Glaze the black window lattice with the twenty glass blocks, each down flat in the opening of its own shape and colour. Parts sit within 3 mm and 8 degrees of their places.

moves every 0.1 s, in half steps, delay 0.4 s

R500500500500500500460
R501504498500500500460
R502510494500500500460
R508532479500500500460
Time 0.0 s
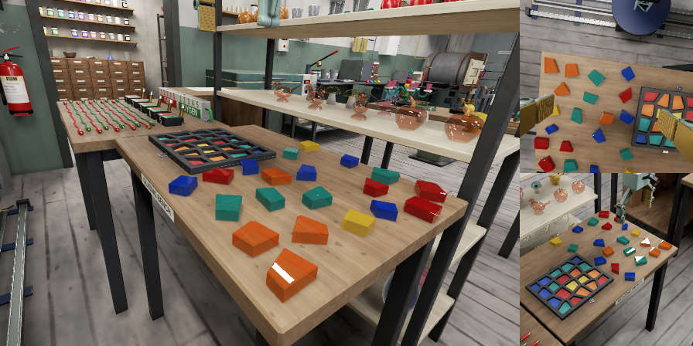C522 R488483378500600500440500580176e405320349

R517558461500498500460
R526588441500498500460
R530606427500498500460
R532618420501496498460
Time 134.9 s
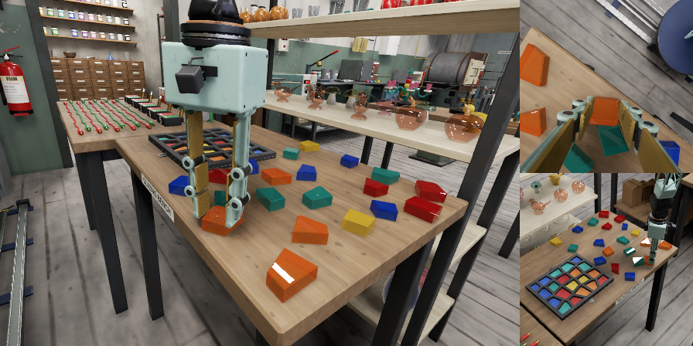C522 R486551349500600500408500540048e451353343

hold
hold
hold
R500488500
R500470500
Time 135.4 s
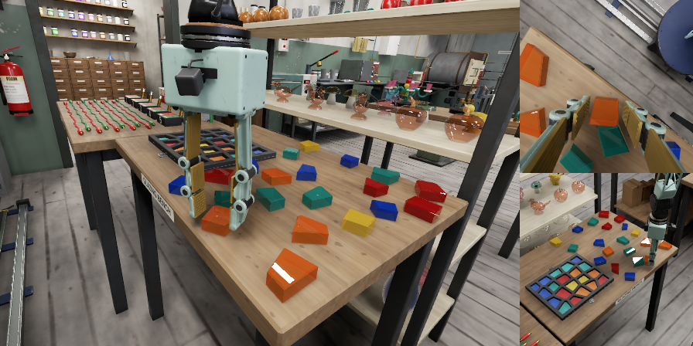C522 R486551349500600500408500540065e452354343

R498454499
R498448499
R500456500
hold
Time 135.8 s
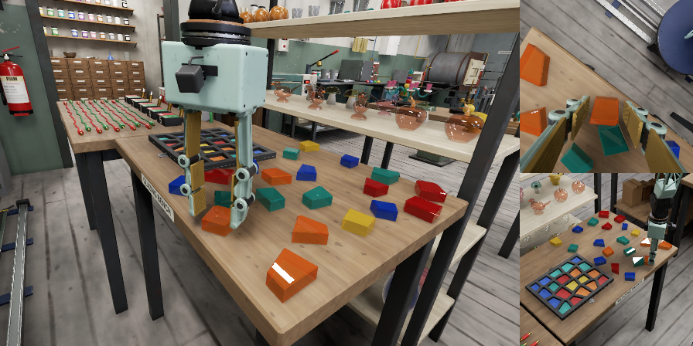C522 R486547349500600500408500540065e449351343

hold
hold
R500500500
R500500500
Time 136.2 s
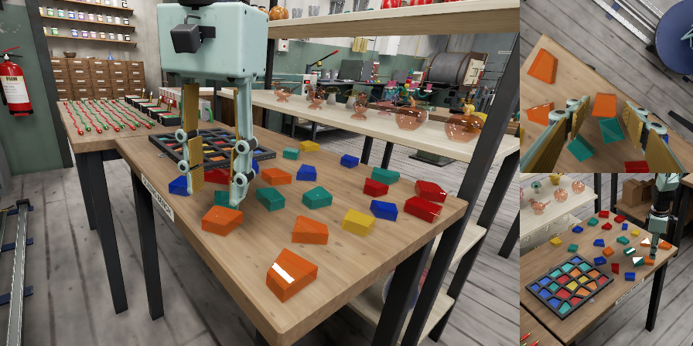C522 R485539349501600500408500540065e443345342

R500504500500498500500
R498506499
R498510501500498500500
R498510501
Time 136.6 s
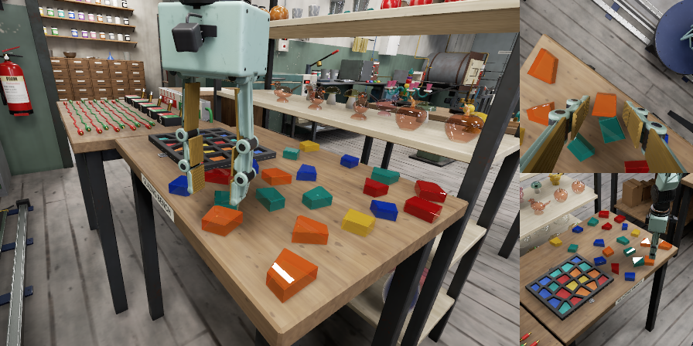C522 R486540349500600500408500540065e443345342

R500510500
R500506500
hold
hold
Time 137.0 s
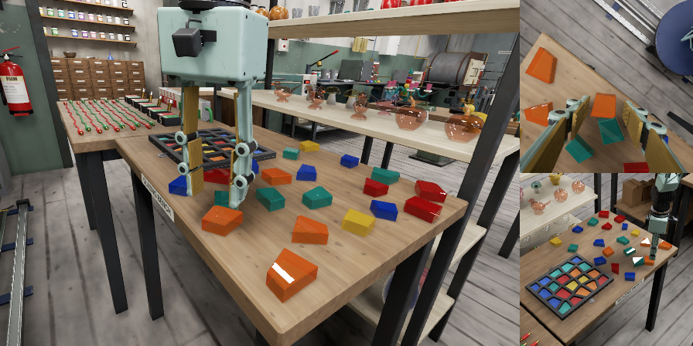C522 R485542349500600500408500539065e445347342

hold
R500518500
R500534500
R500538500
R500528500500498500495
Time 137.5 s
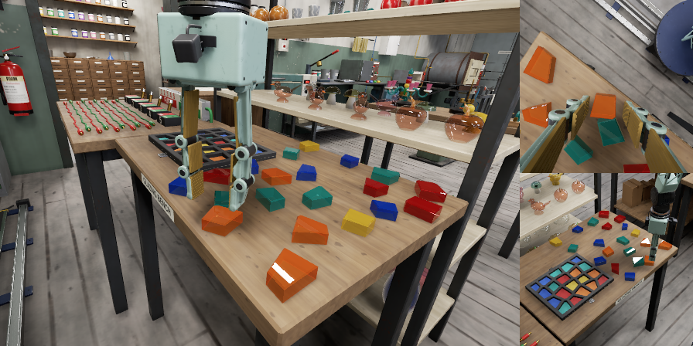C522 R485543349500600500408500539065e445347342

R500518500
R500512500
R500504500
hold
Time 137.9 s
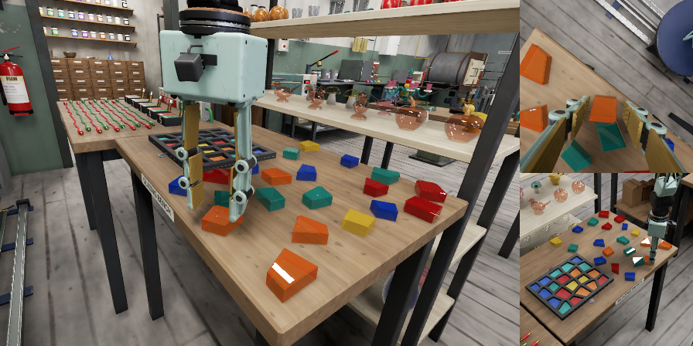C522 R485549349500600500408500538065e450352343

hold
R500500500500502500485
R500500500
hold
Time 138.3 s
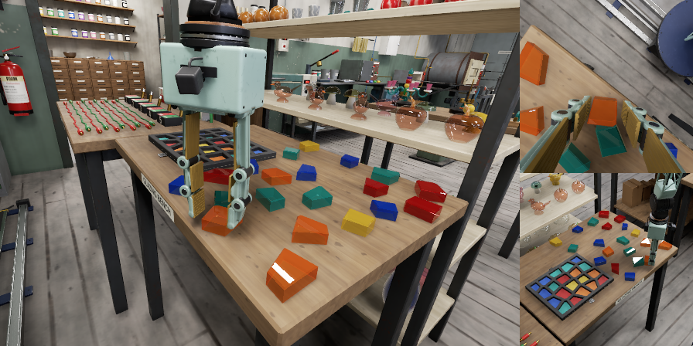C522 R485551349500600500407500538060e451354343

hold
hold
hold
hold
